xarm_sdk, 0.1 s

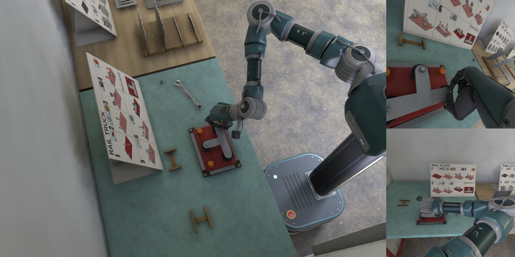R 477 -222 52, 1 0 -100, 76 -65 1, 2, tips 18 34 106, 20 58 108, 6 45 63, -10 42 56, -22 42 51. Base. Camera 730 291 1245, -12 -40 -91, -96 29 0
arm.set_servo_cartesian([477.2, -221.5, 51.7, 179.6, -0.4, 49.5])
arm.set_gripper_position(22)
arm.move_thumb(17.9, 34.1, 106.1)
arm.move_index(19.6, 57.6, 108.1)
arm.move_middle(6.2, 45.5, 62.6)
arm.move_ring(-10.5, 42.1, 56.0)
arm.move_little(-22.0, 41.7, 50.8)
base.move(0.0, 0.0, 0.0)

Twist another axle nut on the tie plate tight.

arm.set_servo_cartesian([476.6, -222.0, 51.6, 179.6, -0.4, 22.4])
arm.set_gripper_position(0)
arm.move_thumb(18.4, 42.4, 101.9)
arm.move_index(20.0, 50.6, 103.5)
arm.move_middle(6.2, 45.6, 62.6)
arm.move_ring(-10.2, 41.9, 56.2)
arm.move_little(-21.6, 41.7, 50.6)
base.move(0.0, 0.1, 0.0)
